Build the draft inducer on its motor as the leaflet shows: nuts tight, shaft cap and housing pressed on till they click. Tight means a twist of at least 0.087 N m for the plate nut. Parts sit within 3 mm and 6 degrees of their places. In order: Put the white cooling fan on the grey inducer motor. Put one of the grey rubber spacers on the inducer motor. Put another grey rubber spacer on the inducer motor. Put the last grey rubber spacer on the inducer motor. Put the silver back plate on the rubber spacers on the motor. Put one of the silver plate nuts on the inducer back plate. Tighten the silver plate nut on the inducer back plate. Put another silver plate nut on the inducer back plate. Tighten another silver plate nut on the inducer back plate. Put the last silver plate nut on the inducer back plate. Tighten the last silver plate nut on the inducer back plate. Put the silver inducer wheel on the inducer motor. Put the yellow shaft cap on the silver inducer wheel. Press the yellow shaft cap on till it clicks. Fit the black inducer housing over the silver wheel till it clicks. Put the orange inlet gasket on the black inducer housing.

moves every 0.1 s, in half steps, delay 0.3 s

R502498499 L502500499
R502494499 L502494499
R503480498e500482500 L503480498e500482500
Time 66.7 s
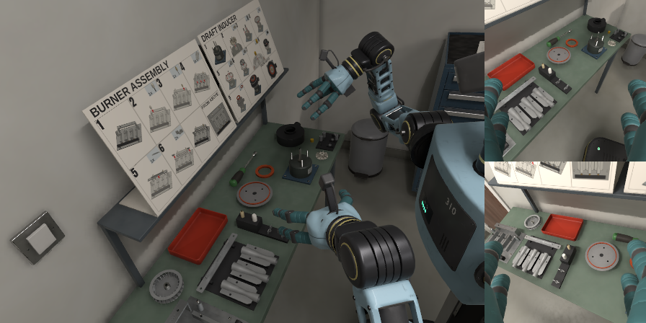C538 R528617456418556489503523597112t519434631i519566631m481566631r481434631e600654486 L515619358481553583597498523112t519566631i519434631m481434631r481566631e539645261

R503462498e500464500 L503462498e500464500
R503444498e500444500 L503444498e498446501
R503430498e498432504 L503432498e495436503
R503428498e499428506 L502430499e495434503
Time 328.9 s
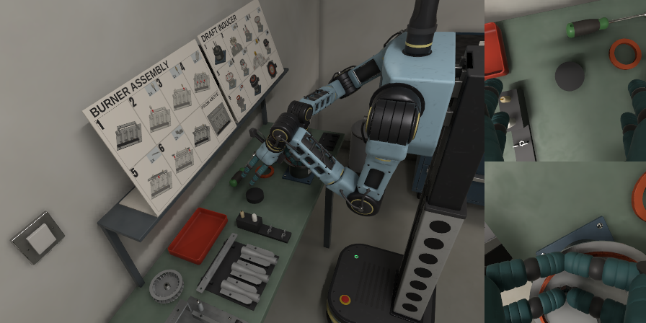C538 R524699490494600496442500582000t519493608i519506607m481509609r481492609e580651548 L490674461462587533565500576112t519566631i519434631m481434631r481566632e564676419

R524500493500350500500r500499500
R525500497500348500500i500501500e481462518
R526500502500346500500
R525498507500346500500m500499500
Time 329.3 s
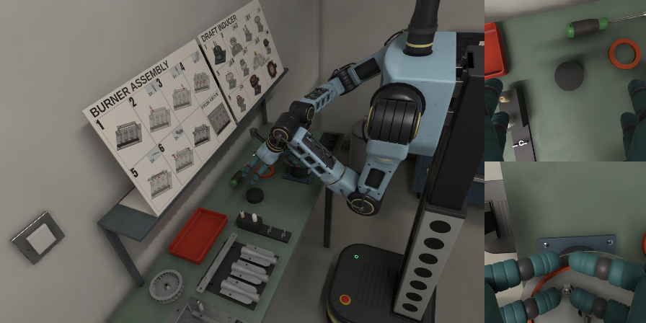C538 R528699488497600493405500531006t519489609i519511609m481512609r481488609e579647550 L490674462462587533565500576112t519566631i519434631m481434631r481566632e564676419

R524498513500346497500
R520498515500352497500
R514498512500392497500
R507500507500436500500
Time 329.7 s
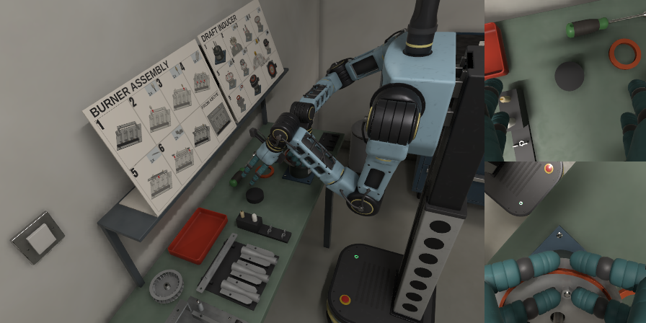C538 R531699488503600493413499451007t519489609i519512609m481512609r481488609e576642553 L490674462462587533565500576112t519566631i519434631m481434631r481566632e564676419

hold
R503500500
hold
hold
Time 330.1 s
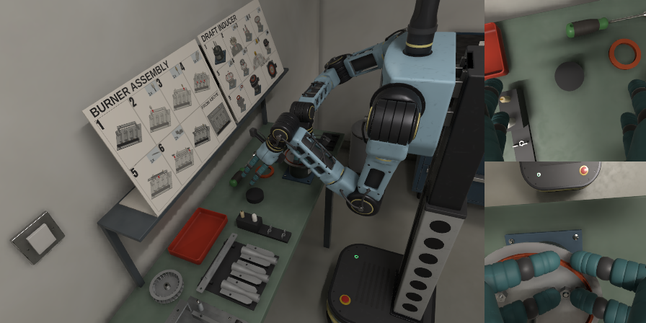C538 R533699490507600496453500412007t519489609i519512609m481512609r481488609e575639554 L490674462462587533565500576112t519566631i519434631m481434631r481566632e564676419

R502498499500506500500t500505500i500495500m500495500r500505500
R500498497500516500500
R497498492500550500500t500505500i500495500m500495500r500505500
R492500489500590500500m500499500r500501500e505516494
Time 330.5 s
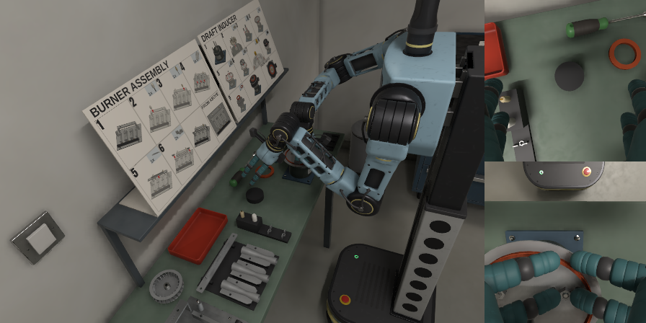C538 R533699490507600496455500411006t519489609i519511609m481511609r481489609e575639554 L490674462462587533565500576112t519566631i519434631m481434631r481566632e564676419

R486502488500624500500t500502499i500497498m500496498r500503498e509522491
R482502488500642500500t500503497i500496496m500494496r500505496
R480502492500652500500t500504497i500494496m500493495r500507496
R478502496498654501500t500504497i500494496m500492495r500507495
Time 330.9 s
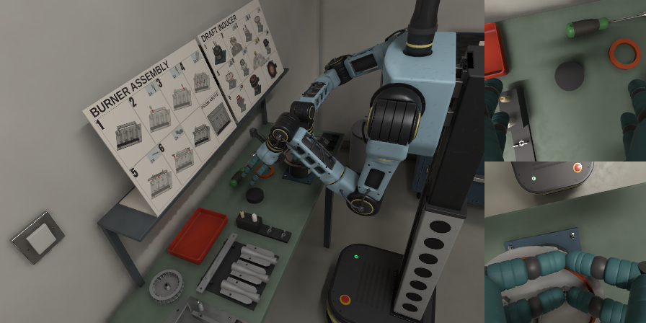C538 R532699489505600494425500434000t519494610i519507609m481509610r481492609e576641553 L490674461462587533565500576112t519566631i519434631m481434631r481566632e564676419

R480500502498656501500i500494496m500492494r500508495
R480500507498656501500t500504497i500493495m500491493r500508494
R482502513498656501500m500490493r500509494e519532485
R484502516500648500500t500505496r500509493
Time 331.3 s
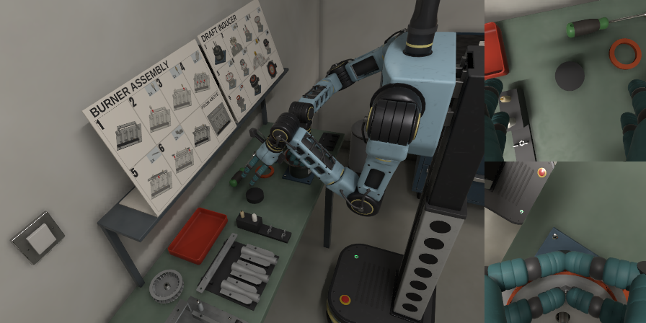C538 R528699488499600493400500509000t519495608i519506608m481509610r481492609e578646550 L490674461462587533565500576112t519566631i519434631m481434631r481566632e564676419

R492502513501610502500i500492494m500489492r500510492
R499502508501566502500
Rt500506496i500491493m500488491r500511491
Rm500487491
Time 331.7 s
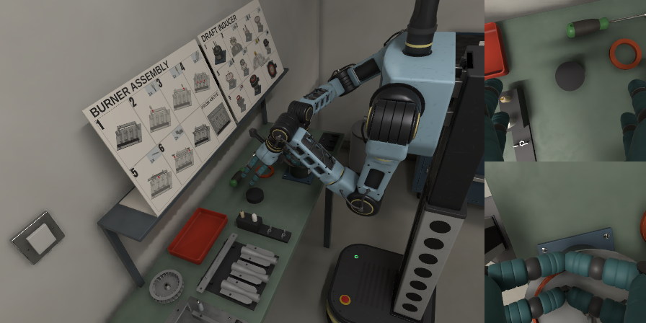C538 R525699489495600495436501577000t519495608i519506608m481509610r481492609e580651548 L490674461462587533565500576112t519566631i519434631m481434631r481566632e564676419

Rt500506495i500490492m500487490r500512490
hold
R506502501500498500500
R507502500500496500500t500503497i500494495m500490493r500508493
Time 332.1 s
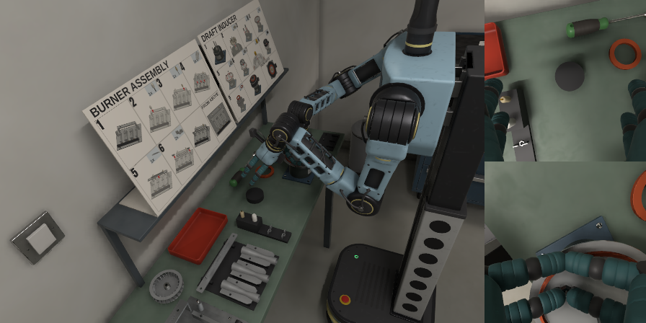C538 R524699490493600496446500584000t519495608i519505608m481509610r481492609e580652547 L490674461462587533565500576112t519566631i519434631m481434631r481566632e564676419

R507502500500486500500t500498500i500501499m500497497r500502497
R511502495500450500500t500494501i500505501m500502499r500497499
R518502490500410500500i500506501m500503499r500496500
R521500488498376501500t500496501m500503500r500495500
R524500488498358501500m500503501r500497501
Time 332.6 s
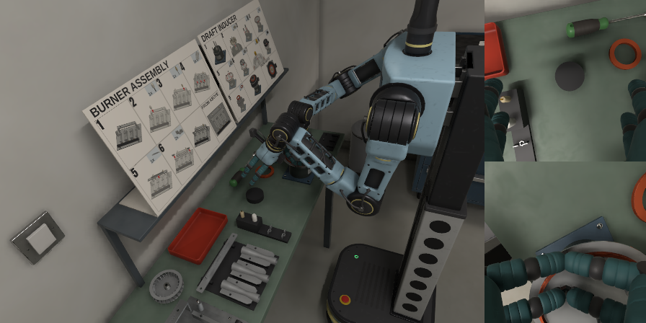C538 R524699490494600496440500580000t519493608i519507608m481509609r481492609e580651547 L490674461462587533565500576112t519566631i519434631m481434631r481566632e564676419

R524498493499350498500r500499500e482462520
R527498496499346498500
R527500503502346499500m500500501
R525500507500346500500m500499500
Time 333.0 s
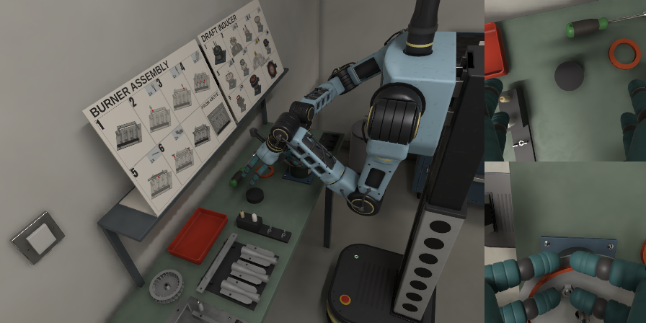C538 R528699488498600492402499522007t519489609i519511609m481512609r481488609e579647550 L490674462462587533565500576112t519566631i519434631m481434631r481566632e564676419

R524500513500346500500
R520498515499352498500
R514498512500392497500
R507498507500438497500
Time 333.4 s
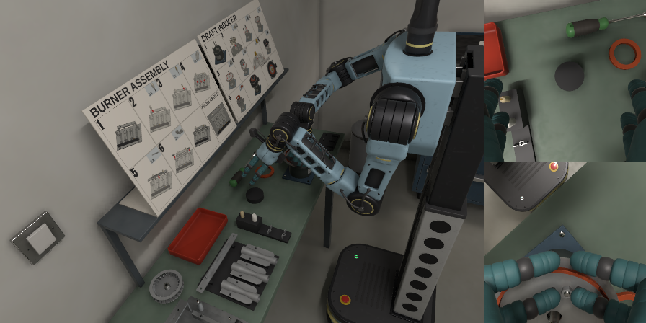C538 R532699489504600494418499442007t519489609i519512609m481512609r481488609e576642553 L490674462462587533565500576112t519566631i519434631m481434631r481566632e564676419

hold
R503500500500492500500
hold
hold
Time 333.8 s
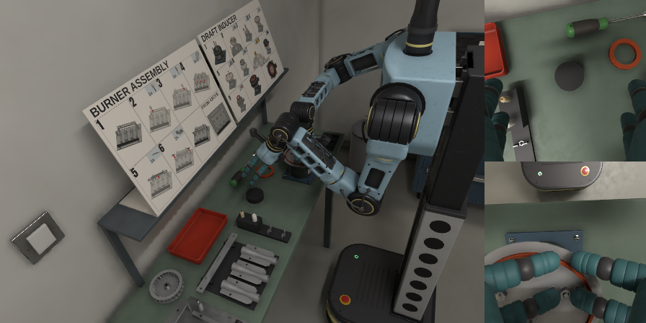C538 R533699490507600496454500411007t519489609i519512609m481512609r481488609e575639554 L490674462462587533565500576112t519566631i519434631m481434631r481566632e564676419

R502498499500504500500t500505500i500495500m500495500r500505500
R500498497500514500500
R495498493500550500500t500505500m500495500r500505500
R492500489500590500500t500504500i500495500m500501500r500505500e505516494
R486502488500624500500t500501499i500498498m500497498r500502498e509522491
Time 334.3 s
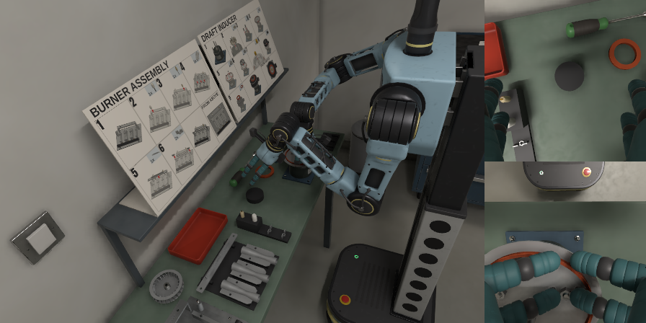C538 R533699490507600496454500411003t519491609i519510609m481510609r481490609e575639554 L490674462462587533565500576112t519566631i519434631m481434631r481566632e564676419

R482502488500644500500t500502497i500496496m500494495r500505496
R479502490500652500500
R479500495500654500500t500504497i500494496m500491495r500507495
R478500500498656501500t500504498i500494496m500491495
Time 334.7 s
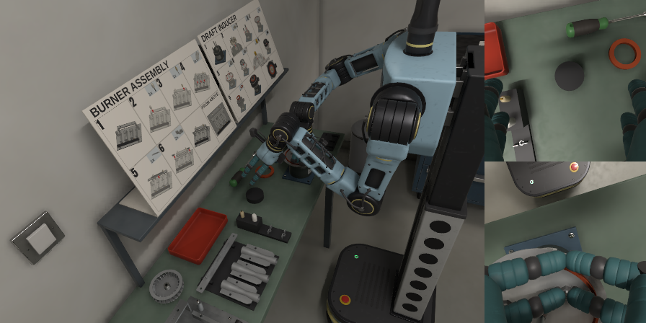C538 R532699489505600494419500441000t519494609i519507609m481509610r481492609e576642552 L490674461462587533565500576112t519566631i519434631m481434631r481566632e564676419

R479500505500656503500t500505498i500493496m500490494r500508495
R481502511500656503500t500505497m500490493r500509493e517532486
R486502515501648502500i500492495m500489493
R492502513500610500500t500505496i500492494m500489492r500510492
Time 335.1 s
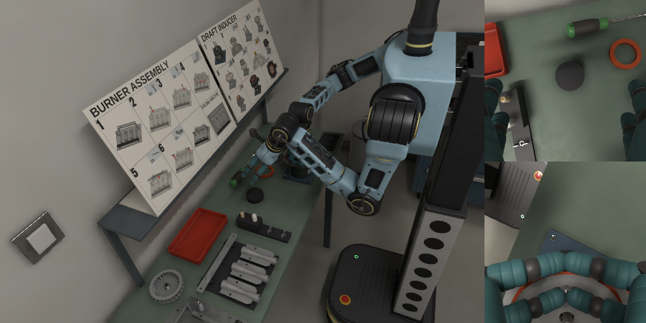C538 R528699488499600492402501520000t519495608i519506608m481509610r481492609e578647550 L490674461462587533565500576112t519566631i519434631m481434631r481566632e564676419

Ri500491493m500488491
Rt500506496m500487491r500511491
Rt500506495i500490492m500487490
Rm500486490r500512490
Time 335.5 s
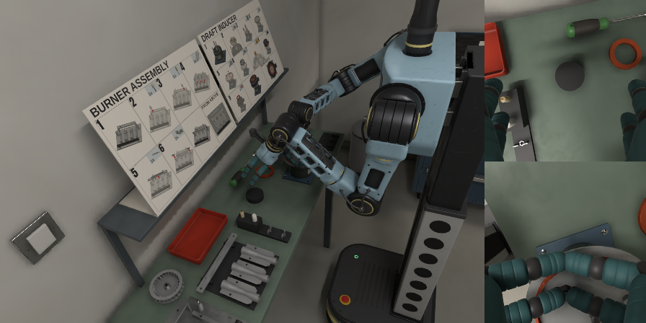C538 R524699490494600495440500580000t519495608i519506608m481509610r481492609e580651548 L490674461462587533565500576112t519566631i519434631m481434631r481566632e564676419

hold
hold
R506502501501496502500t500503497i500494495m500490492r500509493
R507502500500486500500t500498500i500500499m500497497r500502497
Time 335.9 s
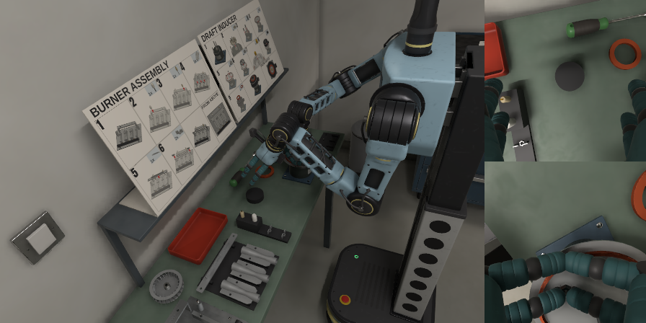C538 R524699490494600496445500584000t519495608i519506608m481509610r481492609e580651547 L490674461462587533565500576112t519566631i519434631m481434631r481566632e564676419

R511502495500450500500t500494501i500505501m500502499r500497499
R518502490500410500500t500494501i500506501m500503499r500496499
R521500488498376501500m500504500r500496500
R524498488498358501500e484466519
R524498493500350500500e482462520
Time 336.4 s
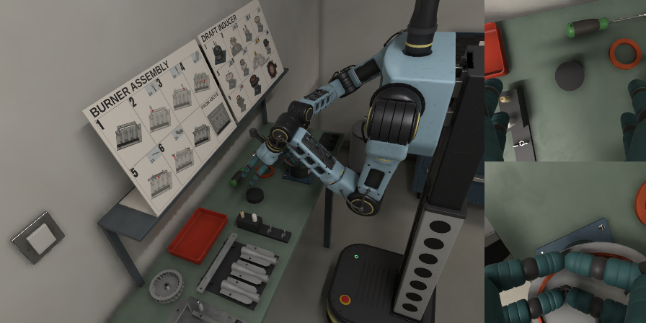C538 R525699489495600495430500571002t519490609i519509609m481510609r481491608e580650548 L490674462462587533565500576112t519566631i519434631m481434631r481566632e564676419

R525498497500348500500e481460518
R526500502500346500500m500499500
R525500507499346498500
R524498513500346497500
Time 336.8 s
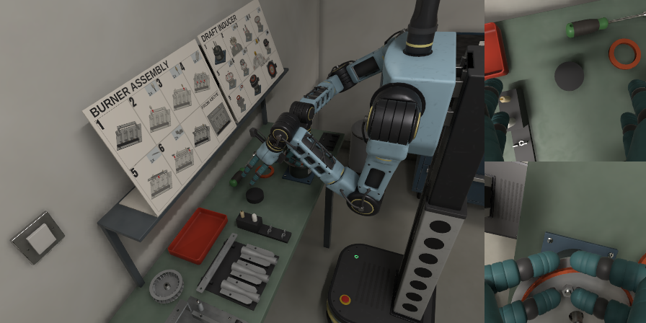C538 R529699488499600493400499501007t519488609i519512609m481513609r481488609e578645551 L490674462462587533565500576112t519566631i519434631m481434631r481566632e564676419

R520498515500352497500
R514498512500392497500
R507500507500436500500
hold
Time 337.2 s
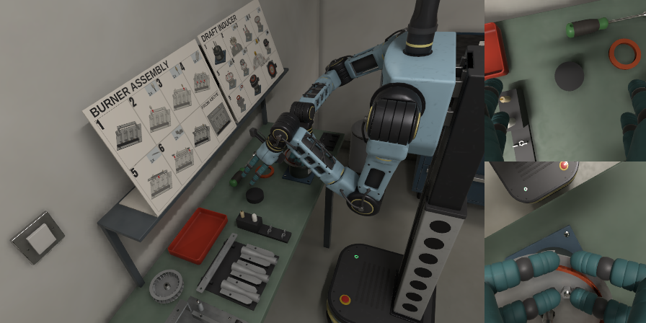C538 R533699489505600495432500427007t519488609i519512609m481512609r481488609e575640553 L490674462462587533565500576112t519566631i519434631m481434631r481566632e564676419

R503500500500492500500
hold
hold
R502498499500504500500t500505500i500495500m500495500r500505500
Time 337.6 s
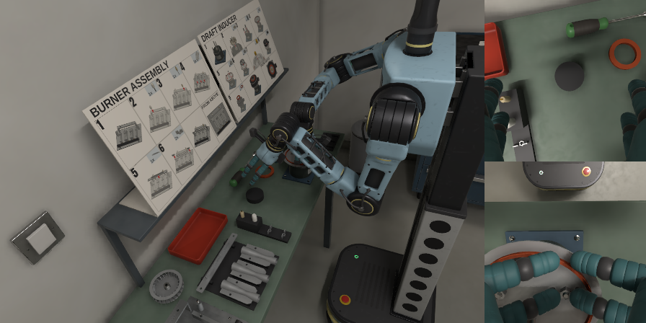C538 R533699490507600496455500411007t519488609i519512609m481511609r481488609e575638554 L490674462462587533565500576112t519566631i519434631m481434631r481566632e564676419

R500498497500514500500
R497498492500550500500t500505500i500495500
R492500489500590500500t500504500i500495500m500501500r500505500
R486500488500624500500t500501499i500499499m500498499r500501499e509524491
R482502488500644500500t500502497i500496496m500494496r500505496e510526490
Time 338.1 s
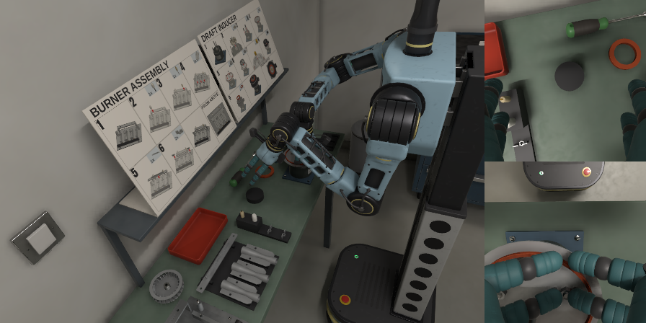C538 R533699490507600496452500413000t519492609i519508609m481509609r481492609e575639554 L490674462462587533565500576112t519566631i519434631m481434631r481566632e564676419

R479502490500652500500t500504495i500492493m500490493r500508493
R477500494500654500500t500506494i500490491m500488490r500510491
R478500500500654503500t500505496
R479500505500654503500i500492493
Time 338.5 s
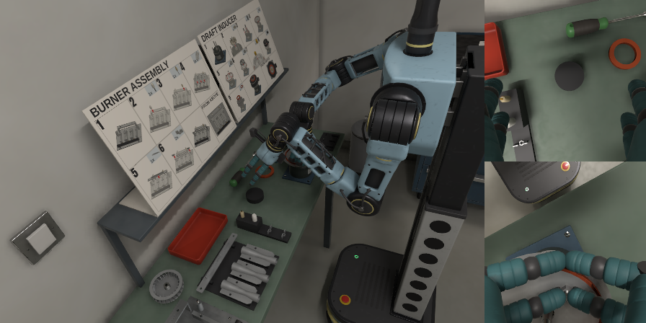C538 R531699488504600493409501459000t519494608i519506608m481509609r481492609e576643552 L490674461462587533565500576112t519566631i519434631m481434631r481566632e564676419

R481500511500656503500
R484500516500648500500
R490500514500610500500e512522489
hold
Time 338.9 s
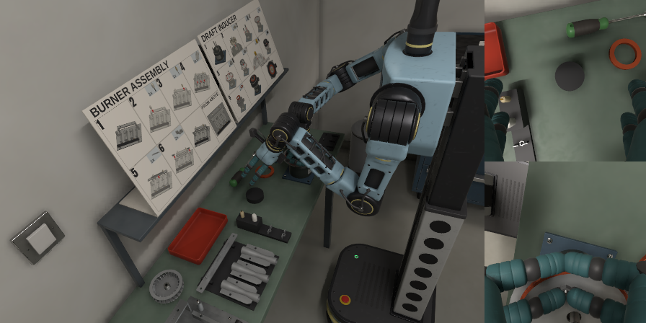C538 R527699488497600493408500540000t519494607i519505607m481509609r481492609e579648549 L490674461462587533565500576112t519566631i519434631m481434631r481566632e564676419

R502500503501526502500
Rm500488491
hold
hold
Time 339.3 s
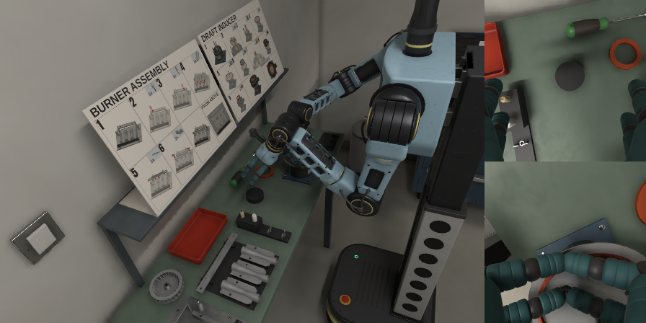C538 R524699490494600495444501583000t519494607i519505607m481509609r481492609e580651548 L490674461462587533565500576112t519566631i519434631m481434631r481566632e564676419

R506500501500494500500i500492494
R506500498500484500500t500502498i500495496m500491493r500507494
R511500495500448500500t500498501i500501500m500498498r500501498
R516500491500410500500t500495502i500506502m500502500r500497500
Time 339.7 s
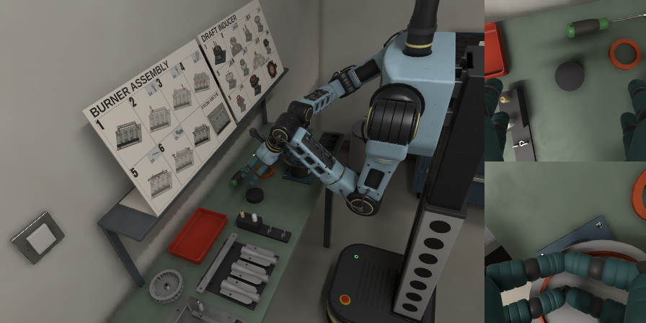C538 R524699490494600496446500584000t519494607i519505607m481509609r481492609e580651548 L490674462462587533565500576112t519566631i519434631m481434631r481566632e564676419

R522500490500374500500t500495502i500506502m500503500r500496500
R524498488498356501500r500495500
R526498492500348500500m500503501r500498501e484462519
R527498496500346500500m500502500e483460517
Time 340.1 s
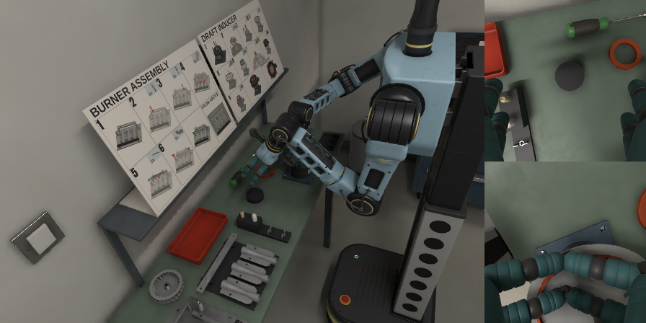C538 R526699489495600495425500566000t519491608i519508608m481509609r481491608e579649549 L490674462462587533565500576112t519566631i519434631m481434631r481566632e564676419

R527500503500346500500m500501500e483460517
R525500507499346498500m500499500
R524498513499346498500m500499500
R520498515500354497500
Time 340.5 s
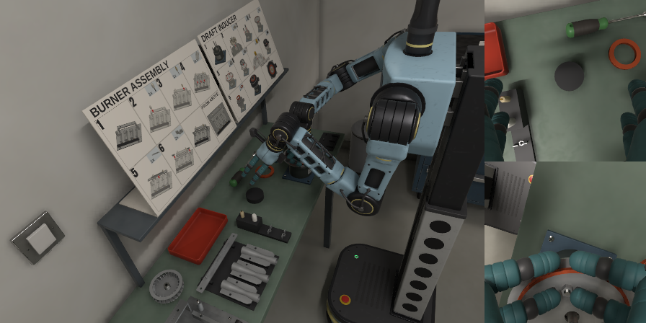C538 R529699488500600493400499490006t519489609i519511609m481512609r481488609e577643552 L490674462462587533565500576112t519566631i519434631m481434631r481566632e564676419

R514498512500392497500
hold
R504498502500474500500
R503500500
